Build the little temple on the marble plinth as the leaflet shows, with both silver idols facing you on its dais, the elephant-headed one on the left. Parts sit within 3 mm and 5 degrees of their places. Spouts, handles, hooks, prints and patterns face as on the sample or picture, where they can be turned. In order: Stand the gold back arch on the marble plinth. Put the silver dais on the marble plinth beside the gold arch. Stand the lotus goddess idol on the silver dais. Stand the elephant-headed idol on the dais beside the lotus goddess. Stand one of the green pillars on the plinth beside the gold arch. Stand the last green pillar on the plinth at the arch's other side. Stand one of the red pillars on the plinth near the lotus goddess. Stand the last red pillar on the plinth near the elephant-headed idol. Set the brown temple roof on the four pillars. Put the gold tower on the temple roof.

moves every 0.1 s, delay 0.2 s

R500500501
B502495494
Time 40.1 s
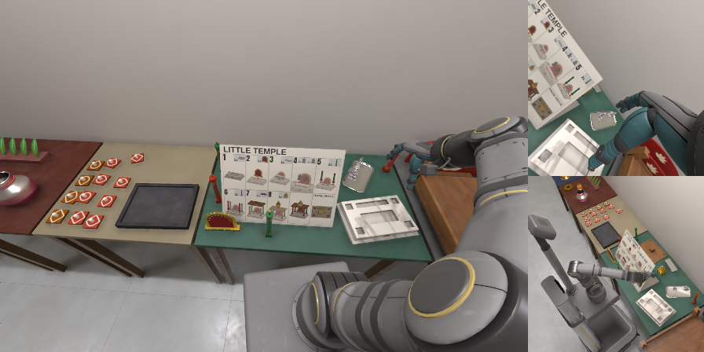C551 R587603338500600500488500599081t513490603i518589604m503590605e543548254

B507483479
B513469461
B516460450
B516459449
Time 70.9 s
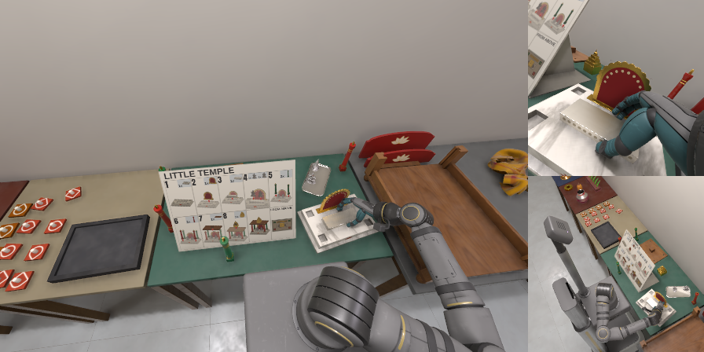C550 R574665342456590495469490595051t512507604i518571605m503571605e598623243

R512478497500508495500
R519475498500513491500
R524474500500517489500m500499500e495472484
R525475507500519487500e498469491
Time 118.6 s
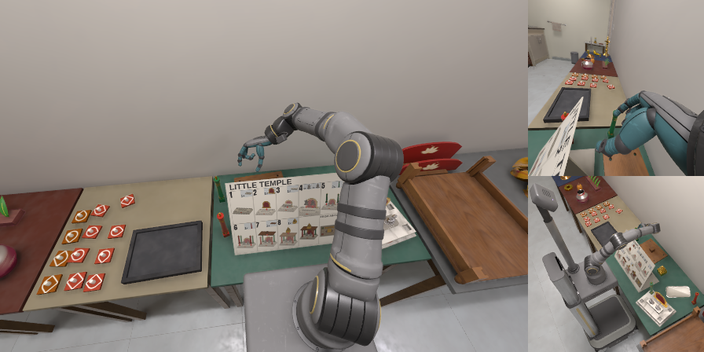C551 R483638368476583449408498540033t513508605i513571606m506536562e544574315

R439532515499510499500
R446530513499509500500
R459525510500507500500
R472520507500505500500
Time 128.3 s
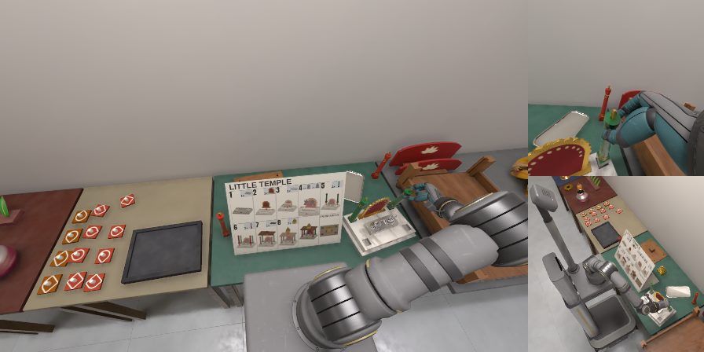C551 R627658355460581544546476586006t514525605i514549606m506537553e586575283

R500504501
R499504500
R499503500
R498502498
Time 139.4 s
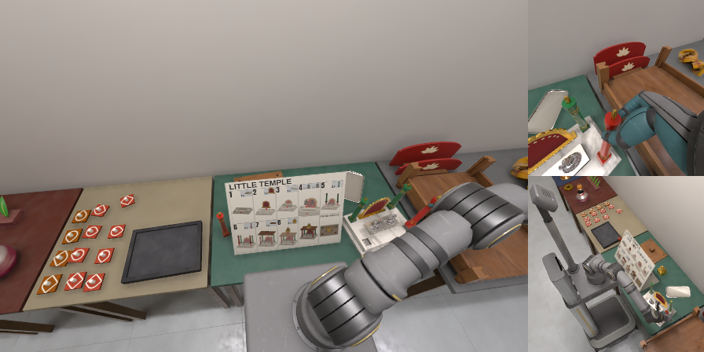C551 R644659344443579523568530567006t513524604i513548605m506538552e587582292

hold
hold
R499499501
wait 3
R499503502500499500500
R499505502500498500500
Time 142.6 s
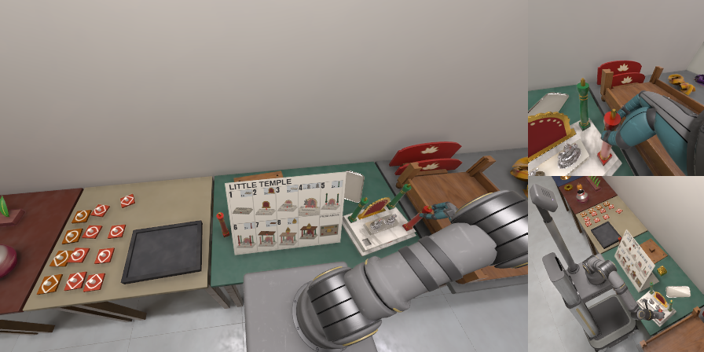C551 R638663339460583539570501571009t513522604i513550606m506538552e585573282

Rt500492500i500511500m500499504
Rt499487500i499516500m500499503
Ri499515499m500499506
Rt500494500m500499506
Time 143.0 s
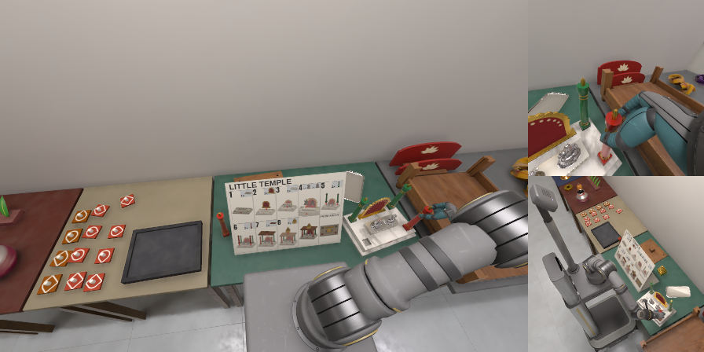C551 R638663339460583539570501571017t513517604i513557606m506537554e585573282

Rm500500505
Rm500500504
hold
hold
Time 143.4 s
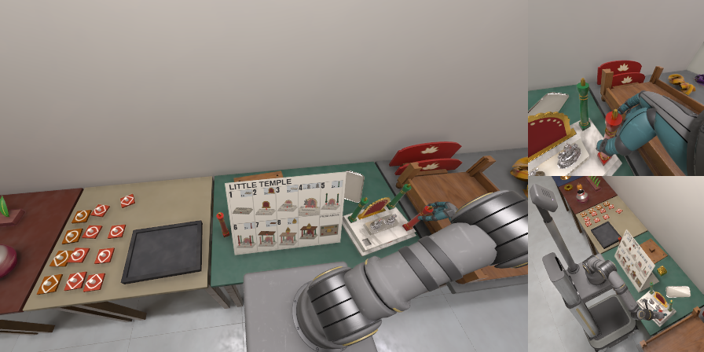C551 R638663339460583539570501571031t513509604i512569605m506536561e585573282

R500496501
R500490501
R500480501
R499468501
R495463501500498500500
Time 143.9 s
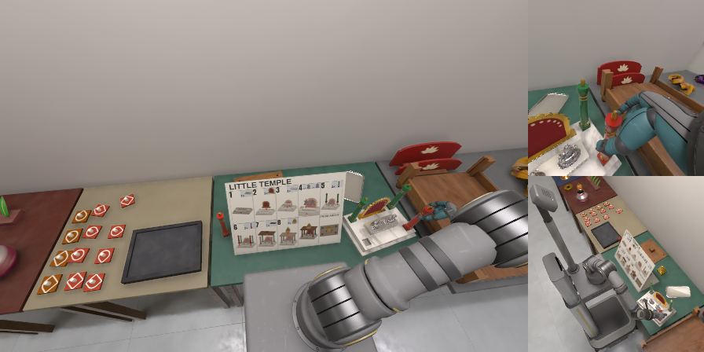C551 R638661339460583539570501571031t513509605i512569605m506536562e584572282

R488464501500494500500
R479470502501488500500
R470476504501482500500
R464481505501477500500
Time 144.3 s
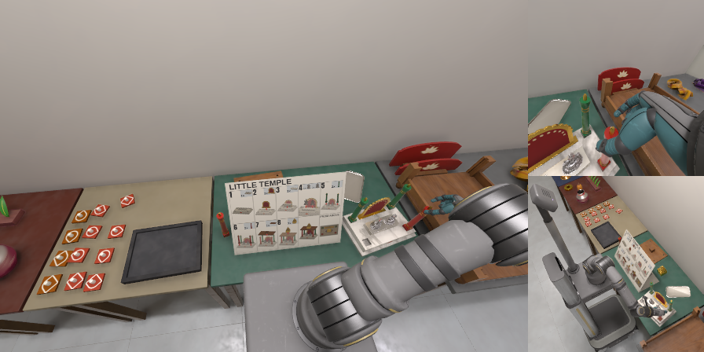C551 R636651339459583537568501574031t513509605i512569605m506536562e579567281

R460485505501475500500
R458488505501474501500
R458489505501474501500
R457490505501474501500
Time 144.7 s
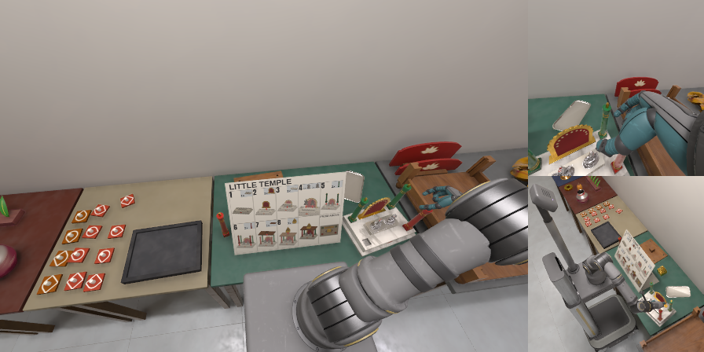C551 R624645340451583527548499588031t513509605i512569605m506536562e575564280

R457492506501474500500
R457492506501474500500
R458493506501474501500
R457493506501474501500
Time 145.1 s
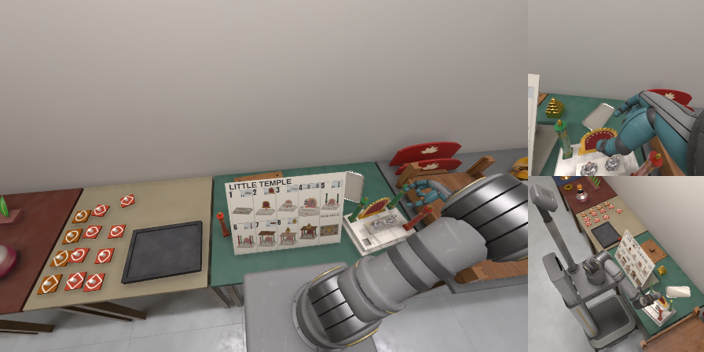C551 R610641341445582513521498598031t513509605i512569605m506536562e573563281

R457494505501474501500
R457494505501474501500
R457494505501473501500
R457494505501474501500
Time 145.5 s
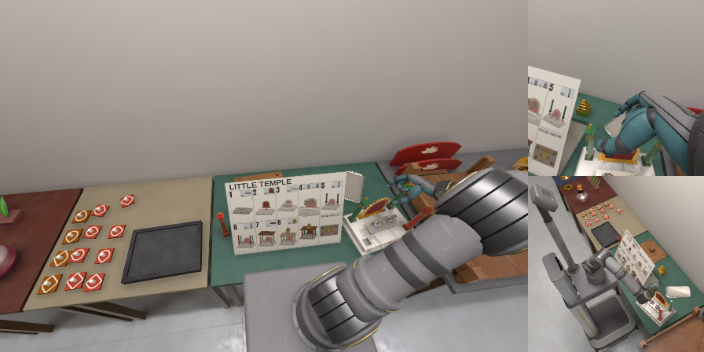C551 R597639342443582498492497600031t513509605i512569605m506536562e571562283

R456494506500474501500
R456494505500474501500
R455494505500474502500
R453495505500474502500
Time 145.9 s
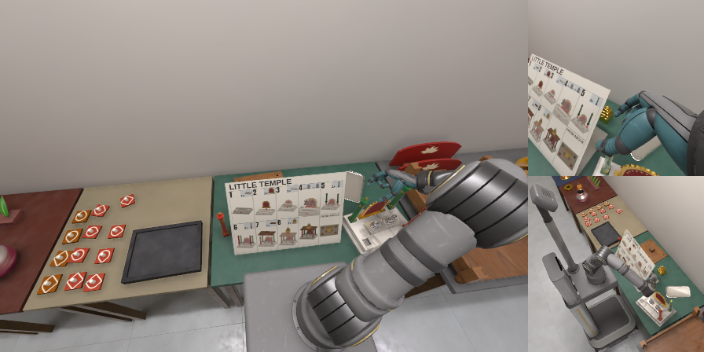C551 R583638343445582482464496593031t513509605i512569605m506536562e568561286

R451495505500474502500
R450496505500474502500
R448495505500474502500
R447496506500474502500
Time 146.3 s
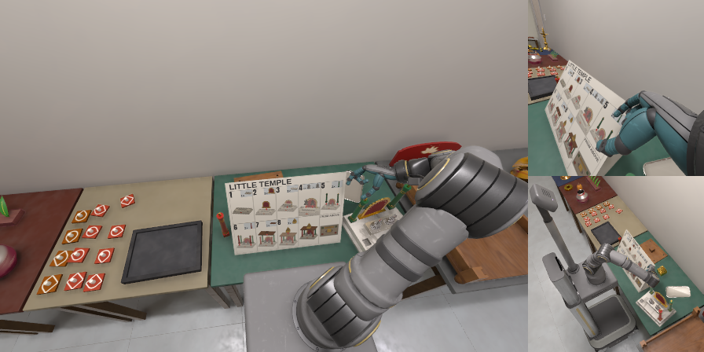C551 R568636344451581467439495579031t513509605i512569605m506536562e565561289

R445496505500474502500
R444496504500474502500
R442497502500474501500
R440497501500475501500
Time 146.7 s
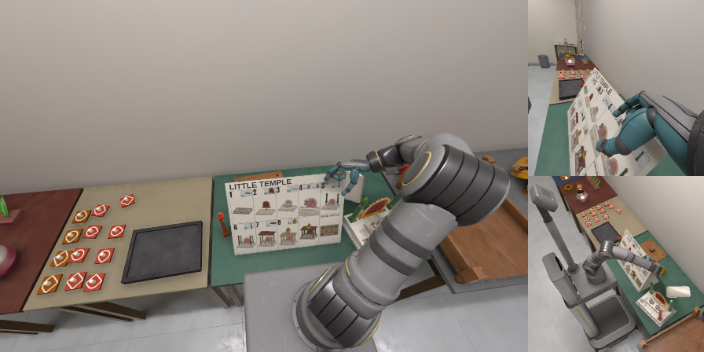C551 R551635345461580454419494558031t513509605i512569605m506536562e562561293

R439498499501475500500
R437498497501475499500
R436499494502475498500
R434499492503475498500
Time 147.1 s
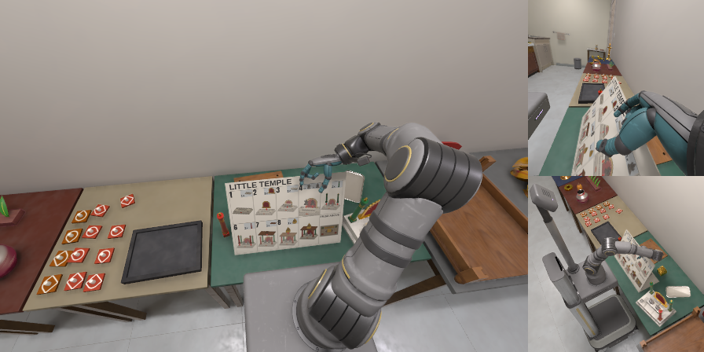C551 R532634345475580445406493533031t513509605i512569605m506536562e556562298

R433500489505475498500
R433500487506475498500
R433501485506475498500
R434502484506476498500
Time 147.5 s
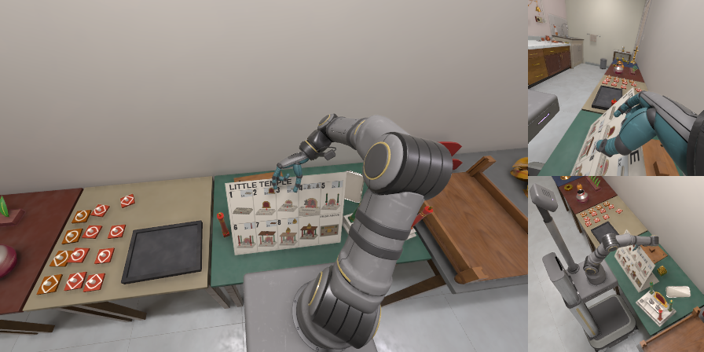C551 R512634342493582444400495505031t513509605i512569605m506536562e549562301

R435503484507476499500
R437504484507476499500
R440505484507475500500
R444506484507475500500
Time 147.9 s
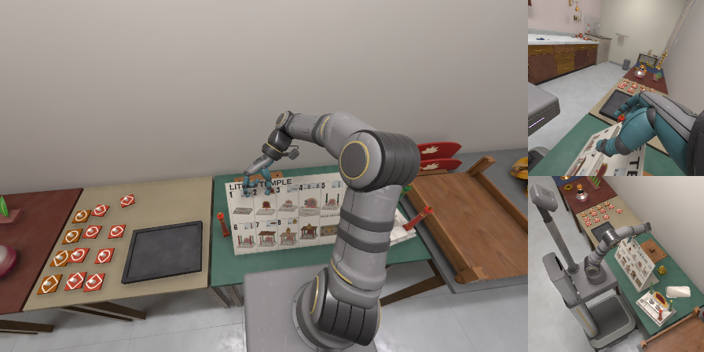C551 R491635337510586450403498477031t513509605i512569605m506536562e541564306

R448507485506475500500
R453508487505475500500
R459510489504475501500
R466512492503475501500
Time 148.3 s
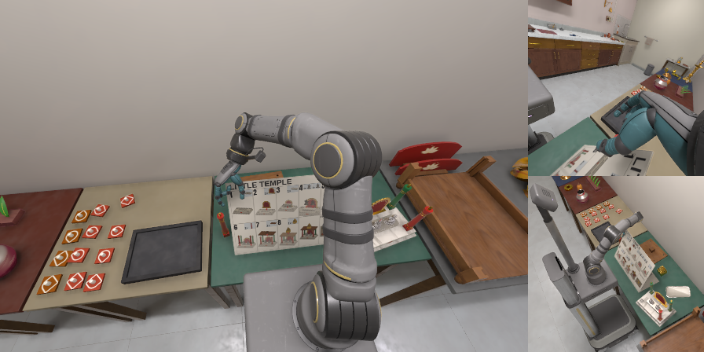C551 R473634334523589461413501451031t513509605i512569605m506536562e529566312

R474513495502475500500
R481514498500475499500
R487515501499475499500
R494517504498475498500
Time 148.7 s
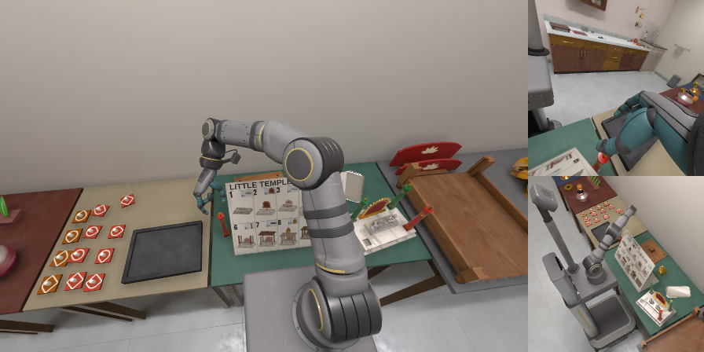C551 R462637332533590472430503429031t513509605i512569605m506536562e518574317

R499518506497475497500
R504519507496476496500
R507520508496477496500
R509518508497481496500
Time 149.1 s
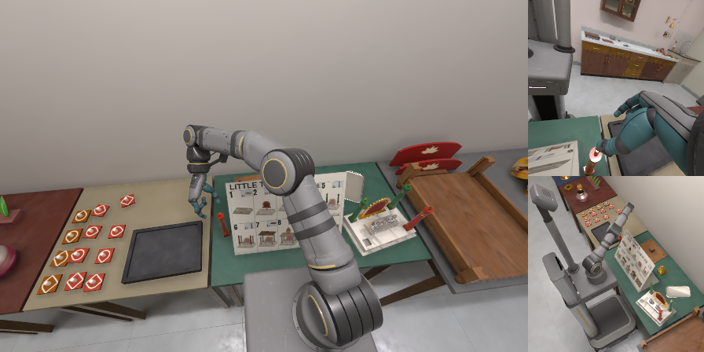C551 R460643333541589480453502412031t513509605i512569605m506536562e509585319

R508516507498486497500
R507511505499491497500
hold
hold
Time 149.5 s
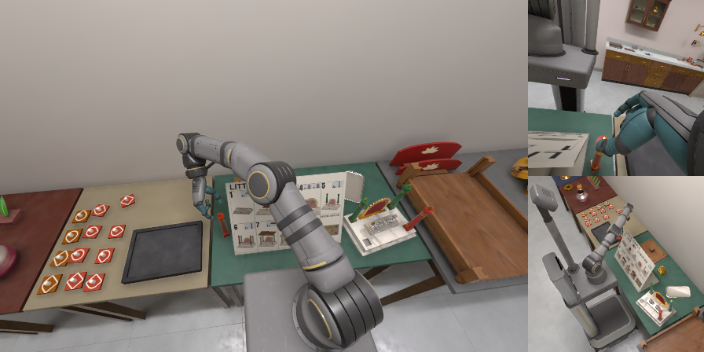C551 R462649336548586486471500404031t513509605i512569605m506536562e503593319

hold
R501500500
hold
hold
hold
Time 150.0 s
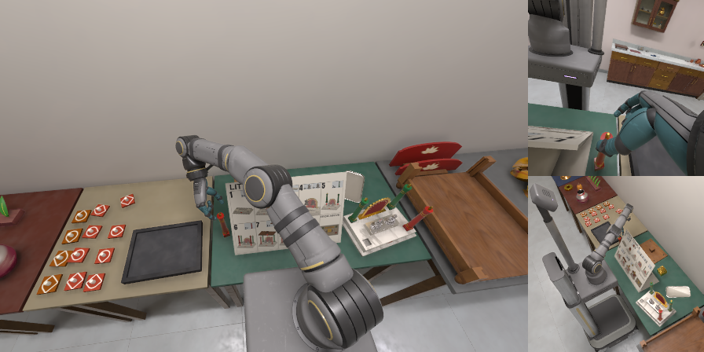C551 R463650336550586487474501403031t513509605i512569605m506536562e503594319

hold
R502499499
hold
hold
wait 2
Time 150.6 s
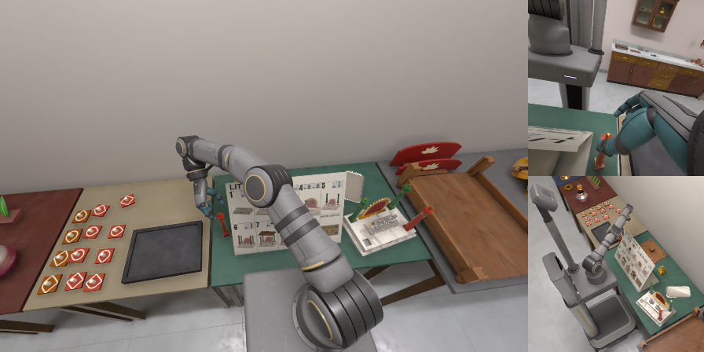C551 R463650336550586487474501403031t513509605i512569605m506536562e503594319

R501508500499500501500t500505500i501495500
R502518500
R502532500t499505500i500495501
R501540500t500504500i500496500
R501536500t500504500i500496500
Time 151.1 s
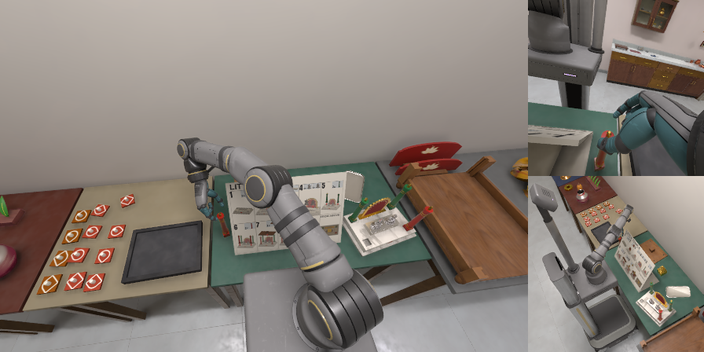C551 R463655336549586486474500403025t513513605i513564605m506536562e503596320

R501527500t500504500i500495500
R501515500t500504500i500496500
Rt500504500i500496500
Rt500505500i500495500
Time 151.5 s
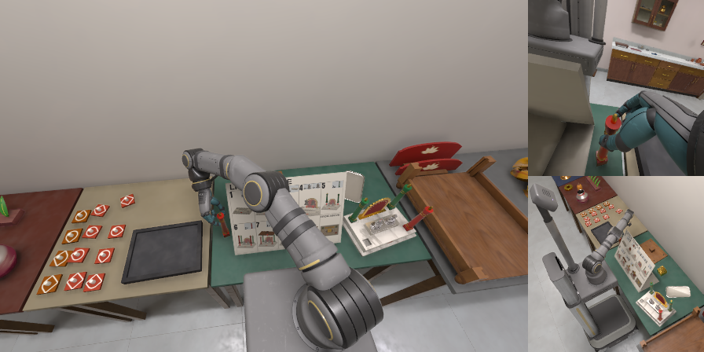C551 R463665336549586486474499403018t513518605i513559605m506536562e502602321

Rt500505500i500495500
Rt500505500i500495500
Rt500505500i500495500
Rt499505500i500495500
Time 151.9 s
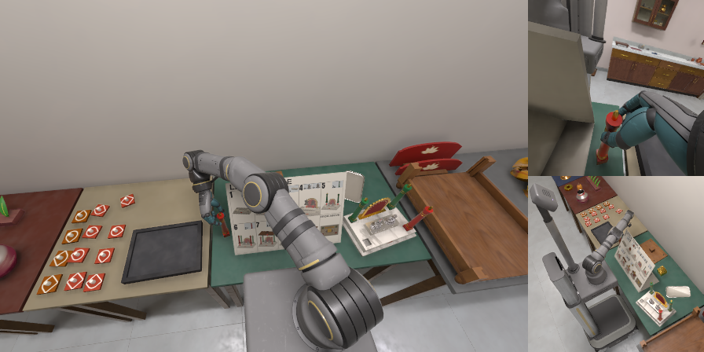C551 R463665336549586486474500403010t513523605i513554605m506536562e501602321

Rt500505500i501495500
Rt500503499i500497499
R501498500t501507497i501493497m500500498
R501496500t501510496i501490496m500500497
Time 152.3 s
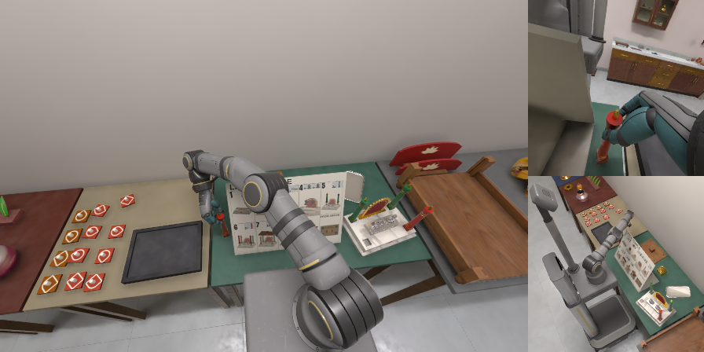C551 R463665336549586486474500403006t513525605i513551606m506536562e501602321

R501493500t501510497
R501490500t501510497m500500497
R501488500i502490497
R501490501t501510497m500500497
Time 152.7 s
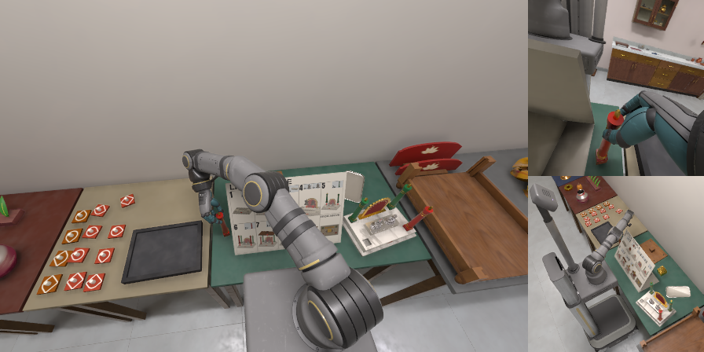C551 R463664336549586486474500403005t513526604i513550605m506537559e502601321

Rt501511497
Rm500500497
hold
hold
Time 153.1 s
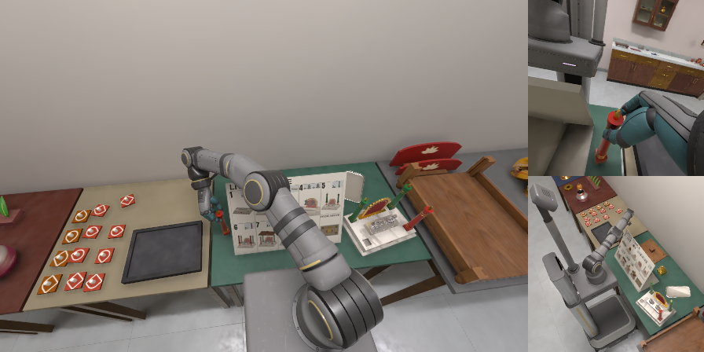C551 R463661336549586486474500403004t513527604i514550605m506537556e502600320

R500495498500501500500i501489496m500500498
R499489494500503500500
R497478485499507501500
R497469476499512501500m500501499
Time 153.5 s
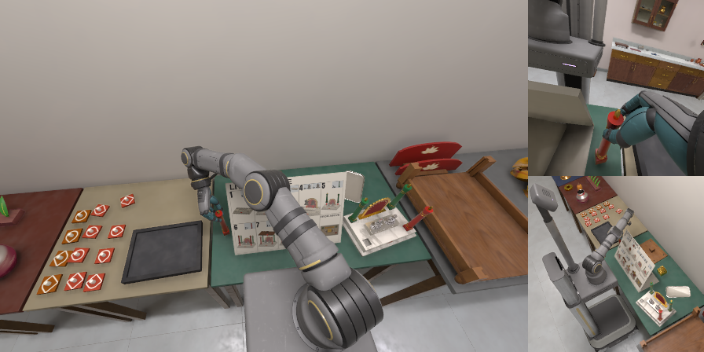C551 R463660335549586486473500404004t513527604i513550605m506537554e502598320

R499461468498517501500
R504457463498521501500
R516459466497523499500
R529464474496524496500
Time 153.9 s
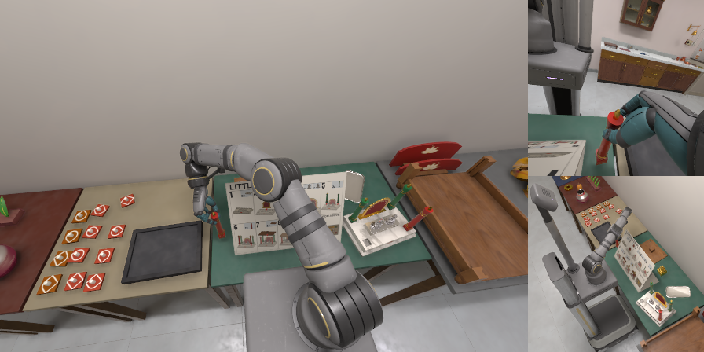C551 R462649326545586477458498409005t513527604i513550605m506538553e510585320

R545473486495523494500
R558482497495522492500
R567491505495520492500
R571498509496519492500
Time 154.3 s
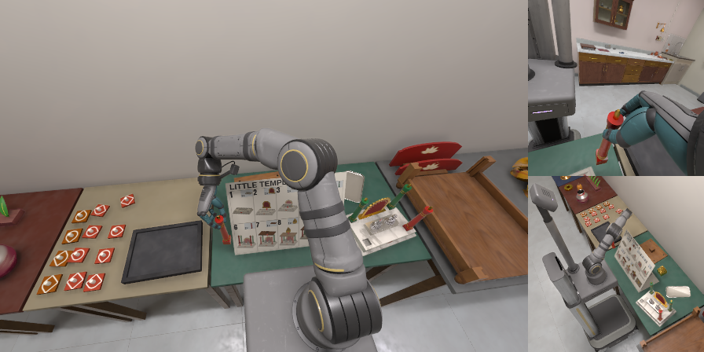C551 R474640320542583463437498423005t513527604i513550605m506538553e524570315

R572504510498519493500
R573508509500520493500
R573510506502521494500
R573511505503521495500
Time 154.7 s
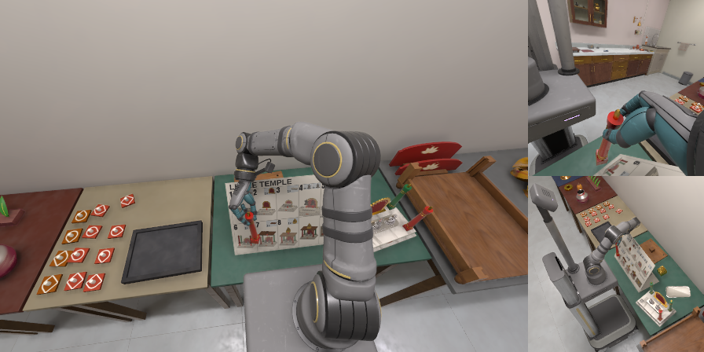C551 R496640322539579452421501438005t513527604i513550605m506538553e536563310

R573512503503521496500
R573512502503521497500
R573511502503521497500
R573510502504521496500
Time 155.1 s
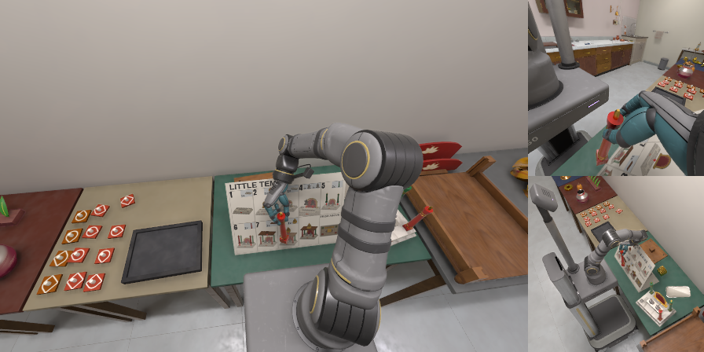C551 R520647322530579446409507459005t513527604i513550605m506538553e547562302

R573508503505521496500
R573507503505522495500
R573507503506522495500
R573507503505521494500
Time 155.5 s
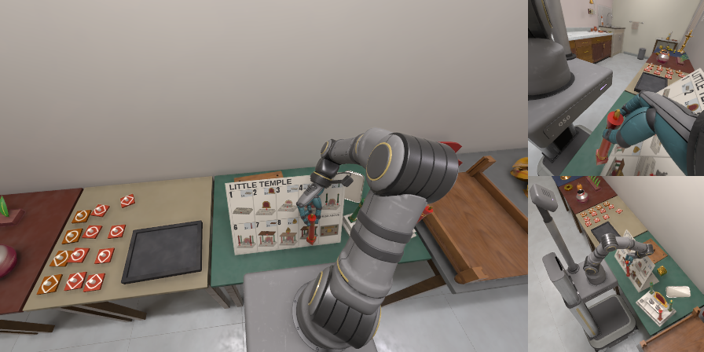C551 R543650323520580444402512482005t513527604i513550605m506538553e554561298

R573507504505521493500
R573507504505521493500
R571507504505521493500
R566508503504519493500
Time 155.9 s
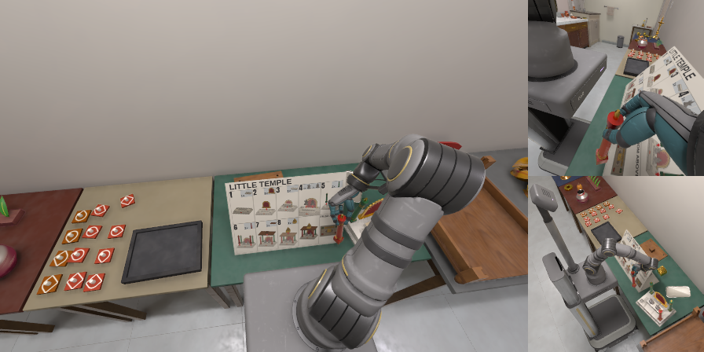C551 R566653325512583445402518507005t513527604i513550605m506538553e561562296

R554509503503516494500
R541509502502512495500
R525510502
R512511501
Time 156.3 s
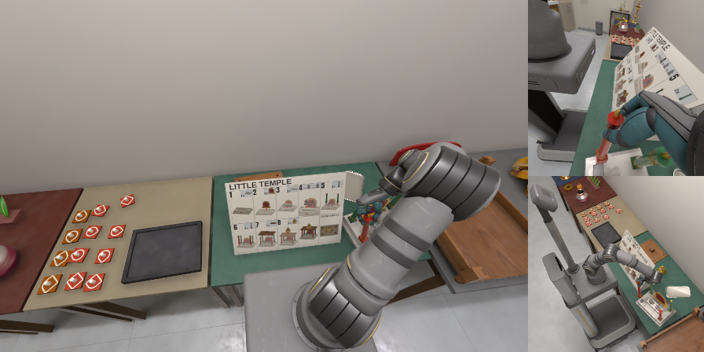C551 R584656326506584446407524527005t513527604i513550605m506538553e568566296

hold
hold
hold
hold
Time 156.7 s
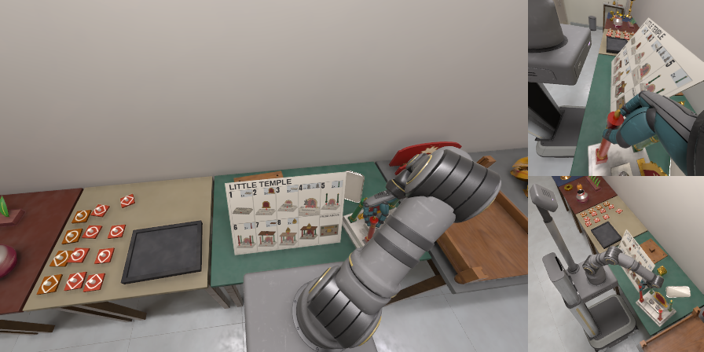C551 R588659326506584446408525529005t513527604i513550605m506538553e570568297

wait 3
R499500501t502510497
hold
hold
R499501500
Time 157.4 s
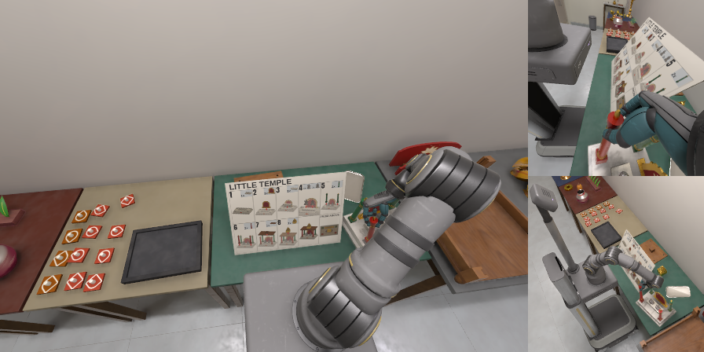C551 R588659326506584447408525529005t513527604i513550605m506538553e570568297

R498501500500499500500
R497502500500498500500
R497502501
R498503500500498500500
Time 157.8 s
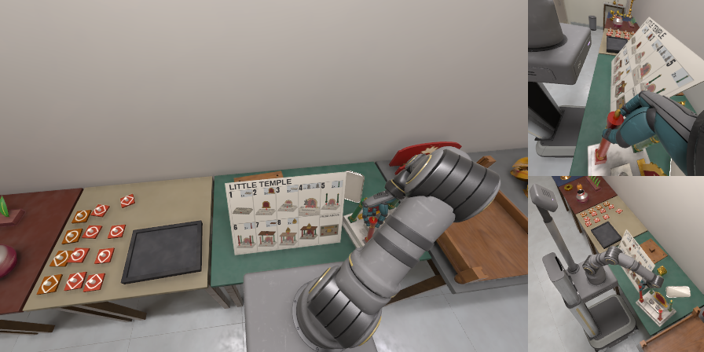C551 R587659326506584447408525529005t514526604i513550605m506538553e570568297

R499504500
R499504500
R499503501
R498502502
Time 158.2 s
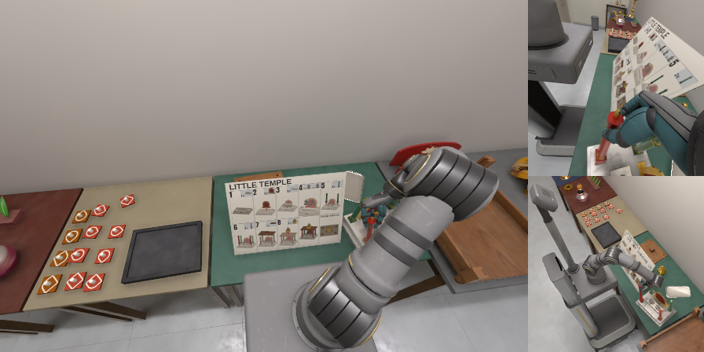C551 R587660326507584447407525527005t514526604i513550605m506538553e570568297

R496501502
hold
R497501501
R500502501501500501500
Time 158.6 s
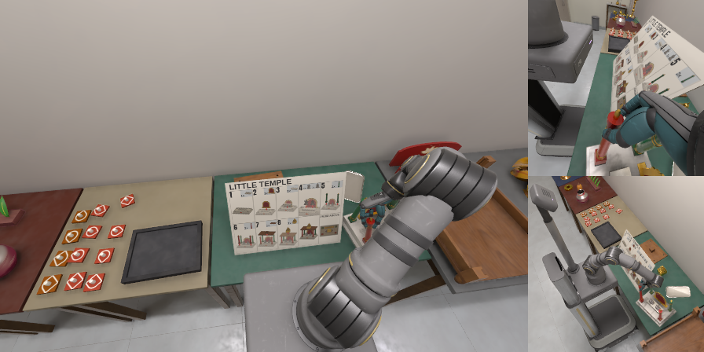C551 R586661326507584447407525527005t514526604i513550605m506538553e570569298

R503503500501500502500
R511503497503500508500
R519503494504500514500
R525503492506500520500
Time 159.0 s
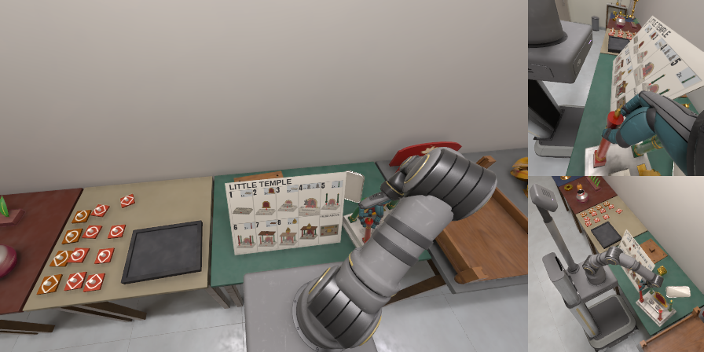C551 R586662326506585447407524527005t514526604i513550605m506538553e571570298

R527504492506500521500
R521504494505500516500
hold
hold
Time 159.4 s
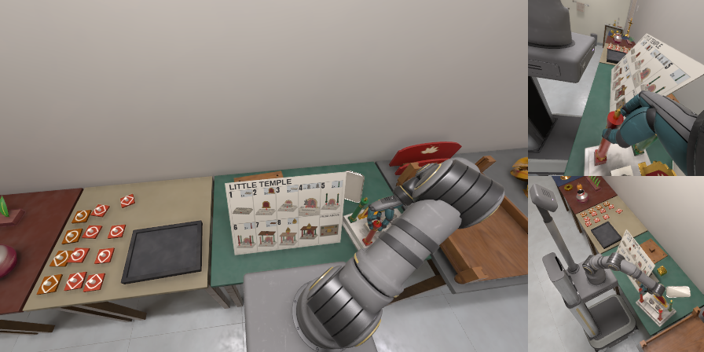C551 R593663324489587452404503528005t514526604i513550605m506538553e581578297

hold
hold
hold
Rt500505499i501495499
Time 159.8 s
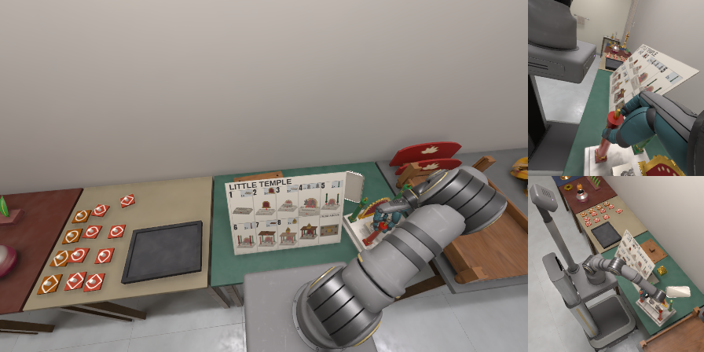C551 R595663324484587454404497528005t514526604i513550605m506538553e582579297

Rt500499500i500499500
Ri500501500
Rt500498500i500501500
Rt500498500i500502500
Rt500497500i500503500
Rt500492500i500510500m500499503
Rt499488500i499514500
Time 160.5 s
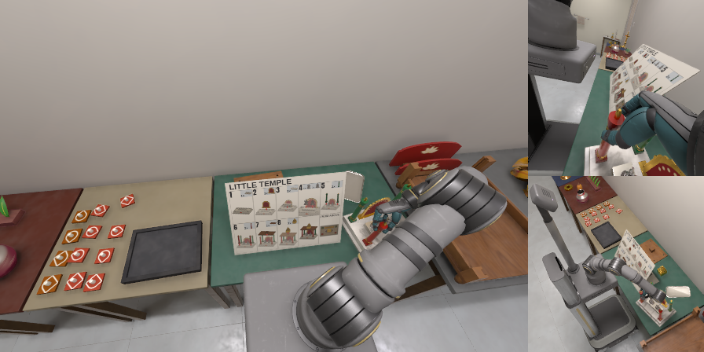C551 R595663324484587454404497528009t514523604i513553605m506538553e582579297

Rt499491500m499500505
Ri500506500m499500505
Ri500502500m500500505
Rt500499500m500500504
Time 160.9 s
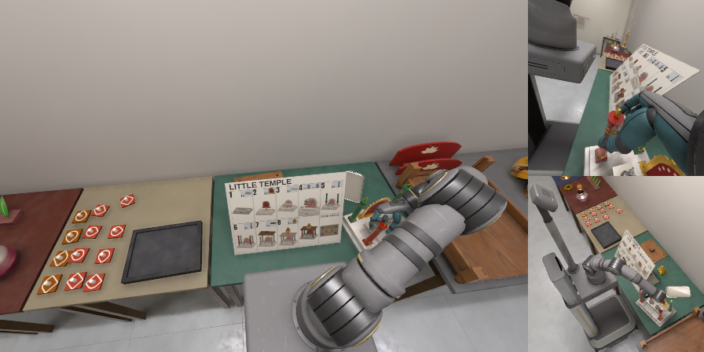C551 R595663324484587454404497528026t513513604i512566606m505537558e582579297

hold
hold
R500496500m500500501
R500491501
R499481501
